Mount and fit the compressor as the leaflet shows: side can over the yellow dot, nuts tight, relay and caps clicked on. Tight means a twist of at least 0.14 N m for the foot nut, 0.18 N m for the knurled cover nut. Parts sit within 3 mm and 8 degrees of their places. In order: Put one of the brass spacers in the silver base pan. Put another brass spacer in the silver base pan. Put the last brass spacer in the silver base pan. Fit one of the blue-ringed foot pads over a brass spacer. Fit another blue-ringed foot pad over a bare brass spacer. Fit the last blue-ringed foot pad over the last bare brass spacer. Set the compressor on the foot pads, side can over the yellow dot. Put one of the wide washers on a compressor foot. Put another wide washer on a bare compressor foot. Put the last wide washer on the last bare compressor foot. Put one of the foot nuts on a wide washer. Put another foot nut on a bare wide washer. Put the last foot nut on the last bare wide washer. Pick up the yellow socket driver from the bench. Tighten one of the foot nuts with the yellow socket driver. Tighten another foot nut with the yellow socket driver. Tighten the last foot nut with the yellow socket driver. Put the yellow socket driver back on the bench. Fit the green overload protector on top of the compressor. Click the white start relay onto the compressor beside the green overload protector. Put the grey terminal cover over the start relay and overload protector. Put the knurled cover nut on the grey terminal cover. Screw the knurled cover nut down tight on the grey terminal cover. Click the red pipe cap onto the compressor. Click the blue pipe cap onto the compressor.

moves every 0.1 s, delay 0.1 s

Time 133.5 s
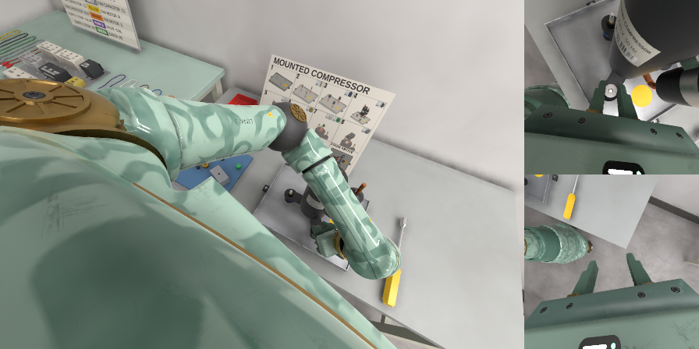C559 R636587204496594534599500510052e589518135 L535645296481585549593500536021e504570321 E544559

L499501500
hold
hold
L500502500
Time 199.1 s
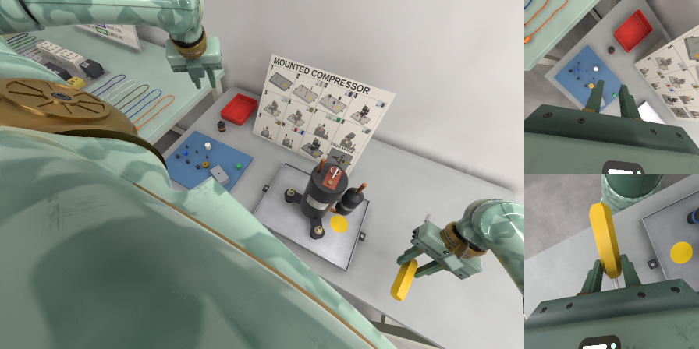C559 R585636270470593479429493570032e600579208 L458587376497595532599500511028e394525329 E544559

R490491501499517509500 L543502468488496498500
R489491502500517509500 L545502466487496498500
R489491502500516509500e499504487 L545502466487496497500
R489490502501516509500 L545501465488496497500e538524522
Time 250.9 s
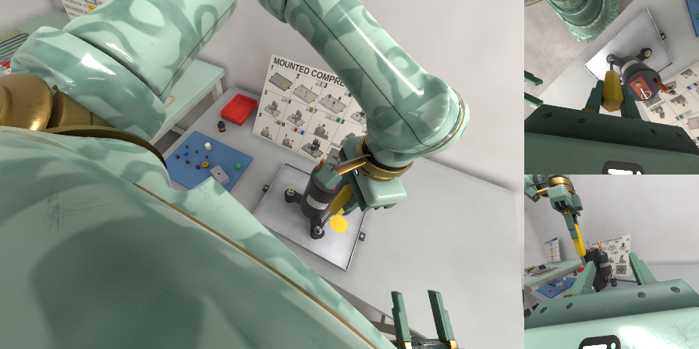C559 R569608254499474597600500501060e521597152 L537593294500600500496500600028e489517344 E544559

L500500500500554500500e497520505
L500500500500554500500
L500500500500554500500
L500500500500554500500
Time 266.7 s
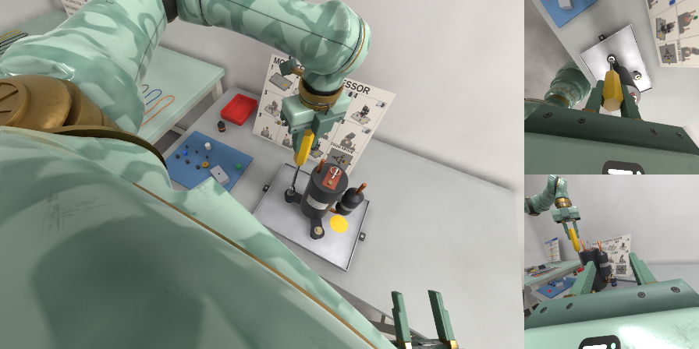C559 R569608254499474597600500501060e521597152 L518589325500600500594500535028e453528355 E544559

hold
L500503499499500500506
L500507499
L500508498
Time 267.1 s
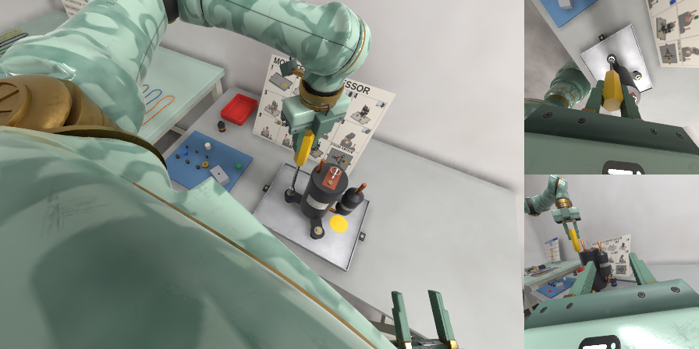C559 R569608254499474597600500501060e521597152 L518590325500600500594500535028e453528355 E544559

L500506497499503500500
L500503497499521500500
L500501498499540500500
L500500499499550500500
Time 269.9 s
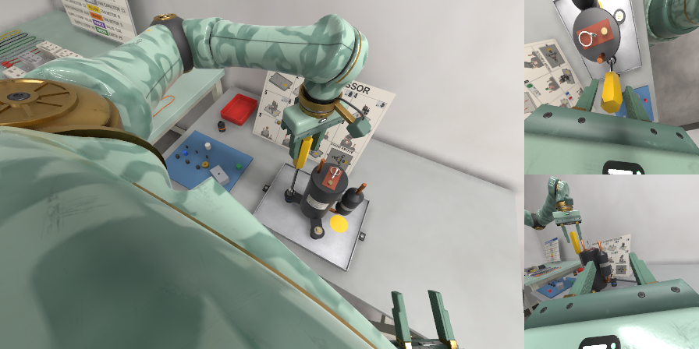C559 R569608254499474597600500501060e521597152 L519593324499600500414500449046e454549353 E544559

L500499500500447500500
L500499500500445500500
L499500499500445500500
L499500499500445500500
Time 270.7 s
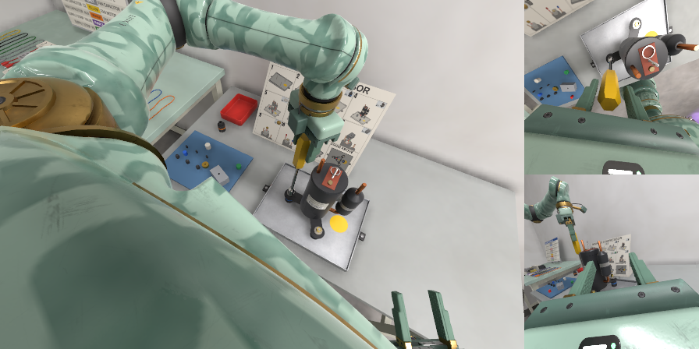C559 R569608254499474597600500501060e521597152 L519593324500600499551500414046e453538355 E544559

L500499500501445500500
L500499500500445500500
L500499500500445500500
L500500500500445500500
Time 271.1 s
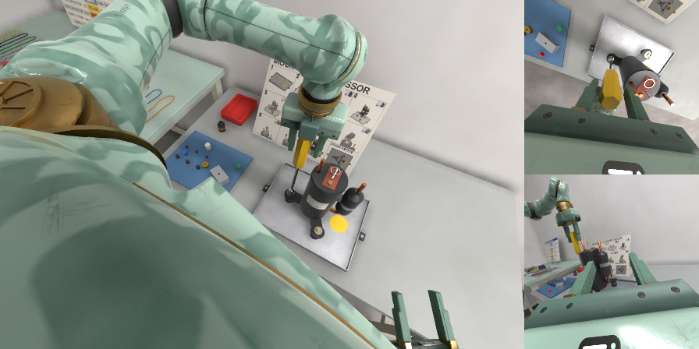C559 R569608254499474597600500501060e521597152 L519593324500600500597500477046e453534355 E544559

L500500499500445500500
L500500499500445500500
L499499500500445500500
L499499500500444500500
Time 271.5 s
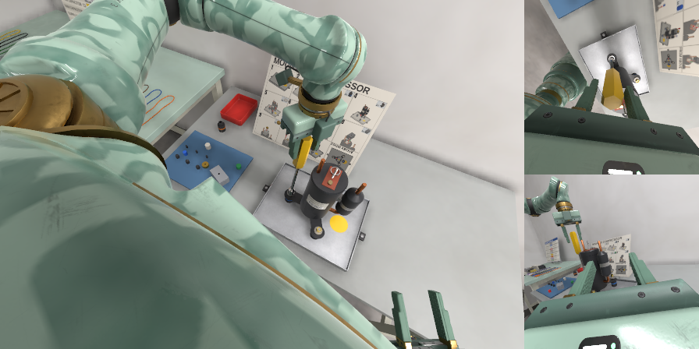C559 R569608254499474597600500501060e521597152 L519593324500600500584500554046e454529355 E544559

L500499500500444500500
L500500500500445501500
L500500500500445501500
L500499500500445500500
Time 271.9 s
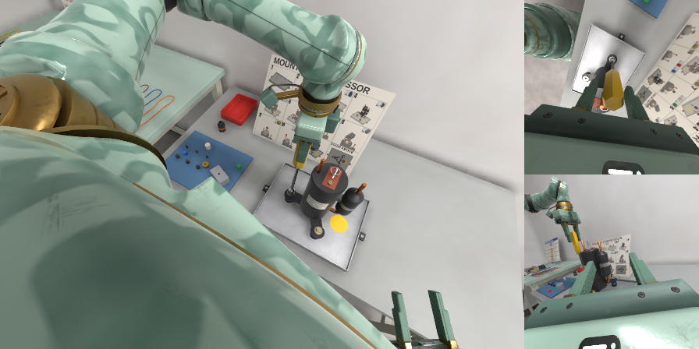C559 R569608254499474597600500501060e521597152 L519593324500600500520500598046e454524355 E544559

L500499499500445500500
L499499499500445500500
L500500500500445500500
L500500500500448500500
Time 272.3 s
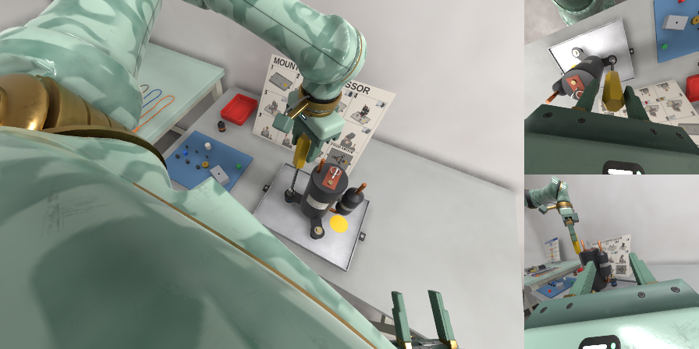C559 R569608254499474597600500501060e521597152 L518593324500600500443500582046e455519354 E544559

L500499500500467500500
L500499500500487500500
hold
hold
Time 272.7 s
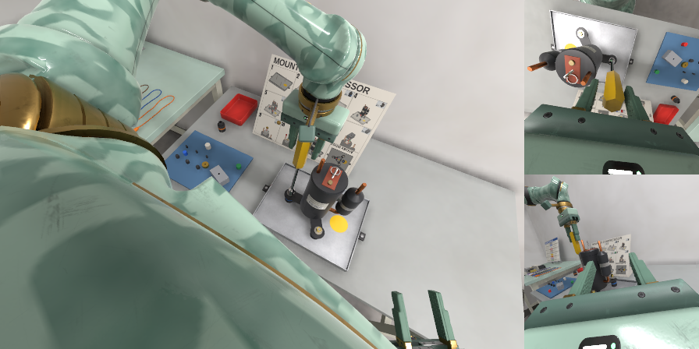C559 R569608254499474597600500501060e521597152 L519593324500600500415500553046e456515353 E544559

L499500499500501500497
hold
hold
hold
hold
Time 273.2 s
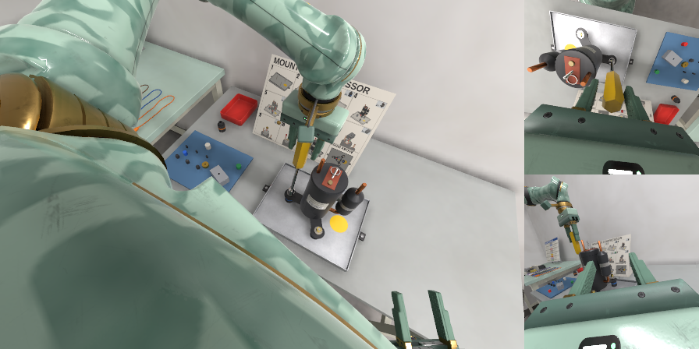C559 R569608254499474597600500501060e521597152 L518593324500600500416500554046e456515353 E544559

L500500500500500500497
hold
L500499500500500500497
hold
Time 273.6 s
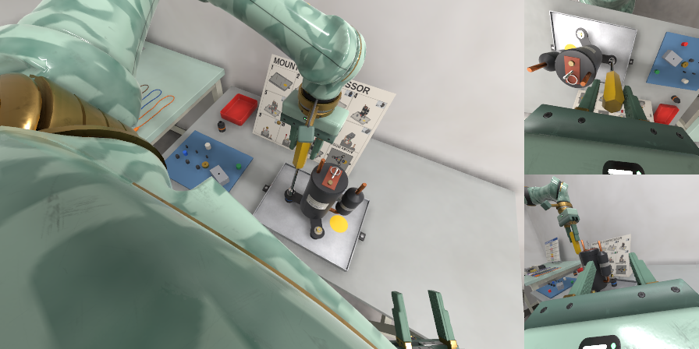C559 R569608254499474597600500501060e521597152 L519593324500600500416500554041e456515353 E544559

L500500500500500500497
L500500500
L500500500500500500497
hold
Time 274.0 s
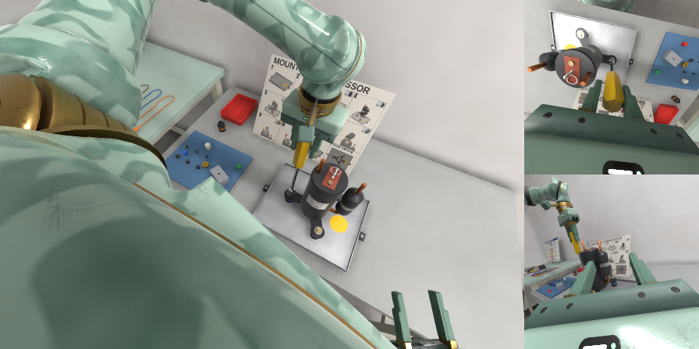C559 R569608254499474597600500501060e521597152 L519593324500600499416500554035e456515353 E544559

L500500500500500500497
hold
L500499500500500500497
hold
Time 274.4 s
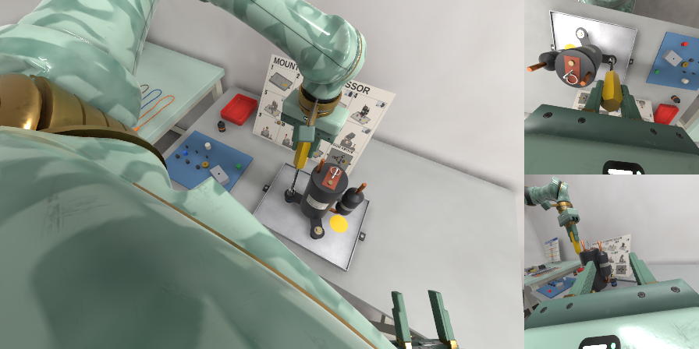C559 R569608254499474597600500501060e521597152 L519593324500600499416500554029e456515353 E544559

L500499499500500500497
L500499499500500500497
hold
L500499500500504500500
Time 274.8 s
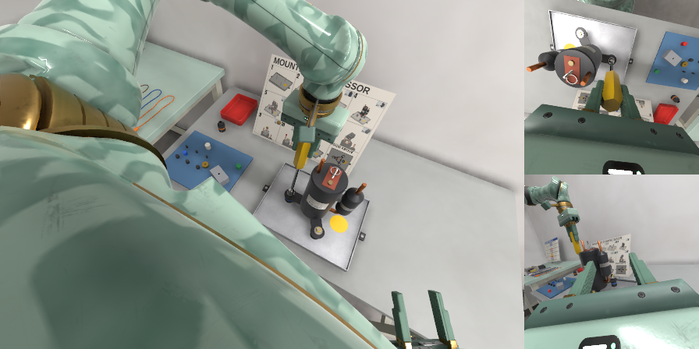C559 R569608254499474597600500501060e521597152 L519593324499600500416499554028e456515353 E544559

L500499500499522499497
L500499499499542499500
L500499499500553500500
L500499499499555500500
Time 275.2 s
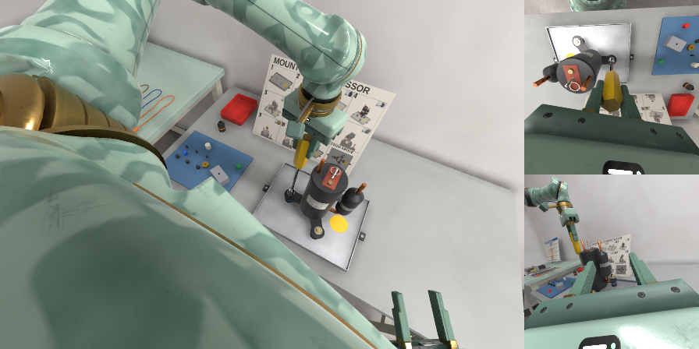C559 R569608254499474597600500501060e522597152 L519593324499600500436500577028e456517353 E544559

L500500499499555500500
L500500499499556499500
L500500499499556499500
L500500499499555500500
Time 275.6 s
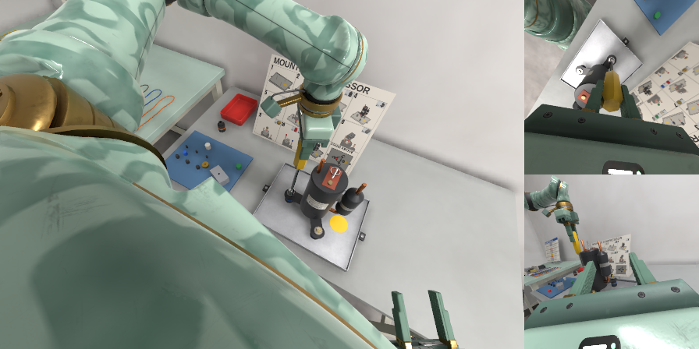C559 R569608254499474597600500501060e521597152 L518593324499600501511499599028e455522354 E544559

L500499499499555500500
L500499499499555500500
L500499499499555500500
L500499499499555500500
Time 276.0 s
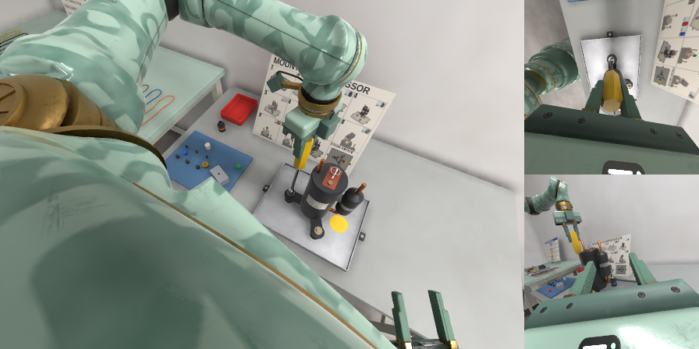C559 R569608254499474597600500501060e521597152 L518593324500600501579500561028e454528355 E544559

L500499500499555500500
L500499500499555500500
L500499499499556500500
L500500499500556500500
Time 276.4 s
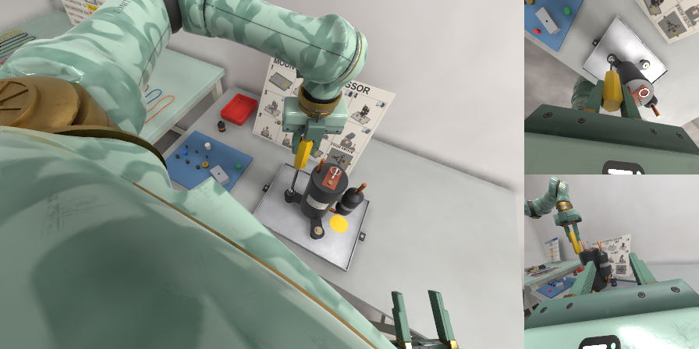C559 R569608254499474597600500501060e521597152 L518593324499600500599501485028e453533355 E544559

L500500499500555499500
L500499500499555499500
L500499500499555499500
L501499499499555499500
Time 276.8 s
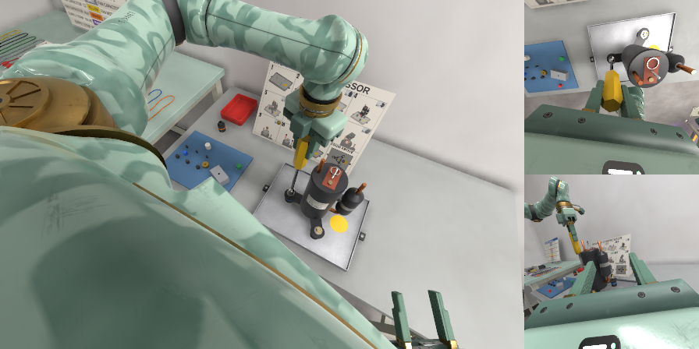C559 R569608254499474597600500501060e522597152 L518593324499600500557501418028e453538355 E544559

L501499499499555499500
L501499499499555499500
L500499499499556500500
L500500499499556500500
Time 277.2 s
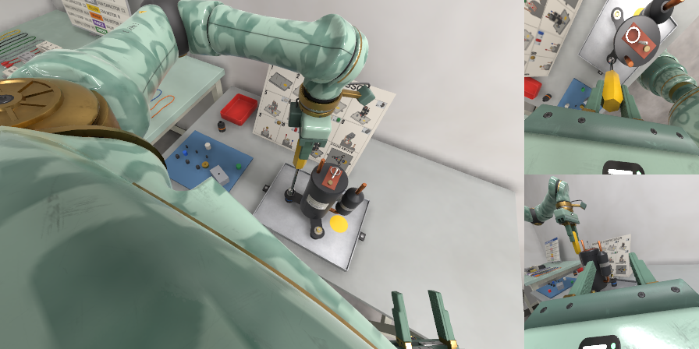C559 R569608254499474597600500501060e521597152 L519593324499600500482500402028e453543354 E544559

L500500499499555500500
L500499499499552500500
L500499499499533500500
hold
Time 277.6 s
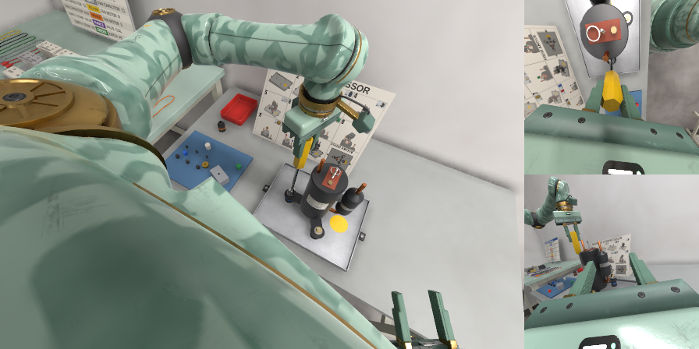C559 R569608254499474597600500501060e521597152 L518593324499600500417500444028e454548353 E544559

hold
hold
L500499499500500500517
hold
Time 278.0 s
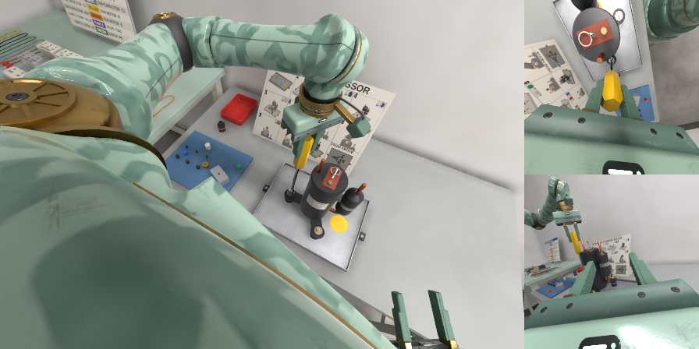C559 R569608254499474597600500501060e521597152 L519593324499600500412499453028e454549353 E544559

L500500500
Le499505499
L499500500500488500500
L499500500500467500500
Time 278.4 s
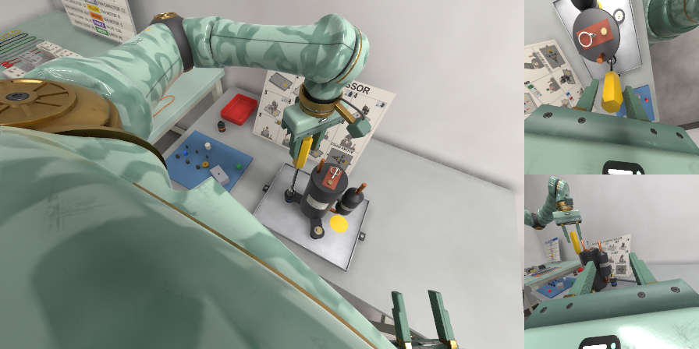C559 R569608254499474597600500501060e521597152 L519593324499600500411499454045e454549353 E544559

L500500500500451500500
L500499500500445500500
L500499499500444500500
L499499499500444500500
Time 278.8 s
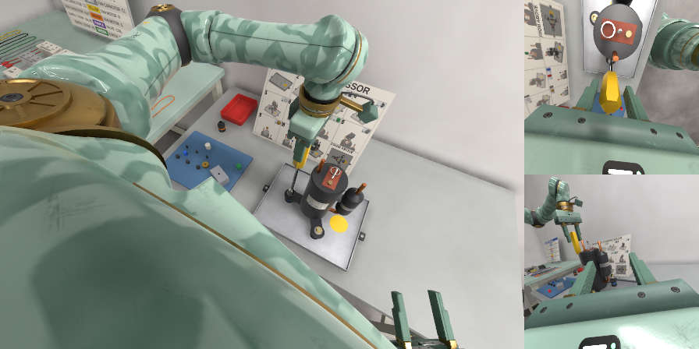C559 R569608254499474597600500501060e521597152 L519593324499600500454499411045e453545354 E544559

L499500500500445500500
L500500500501445500500
L500500500501445500500
L500499500500445500500
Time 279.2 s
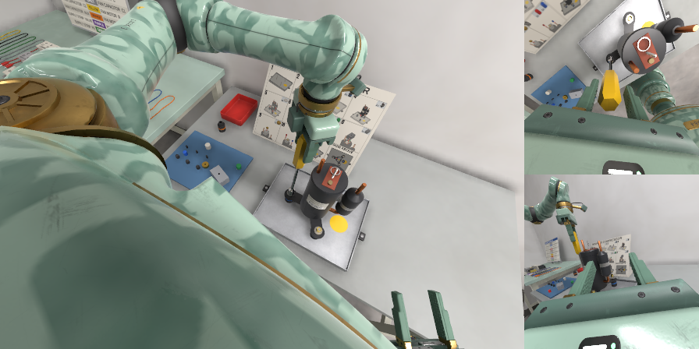C559 R569608254499474597600500501060e522597152 L519593324499600500532500405045e453540355 E544559

L500499500500445500500
L500499500500445500500
L500500500500445500500
L499500500500444500500
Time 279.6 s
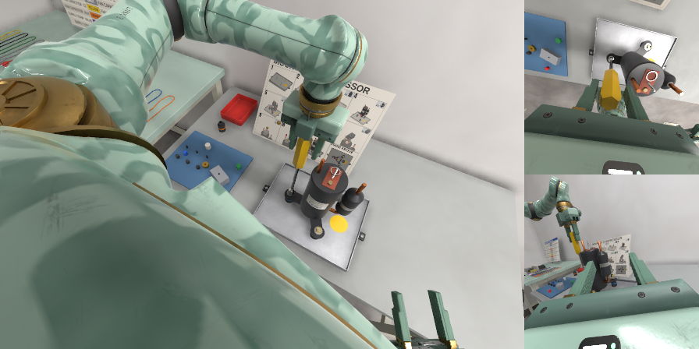C559 R569608254499474597600500501060e522597152 L519593324500600500590500457045e453534355 E544559

L499500499500445500500
L500499499500445500500
L500499500500445500500
L500499500500445501500
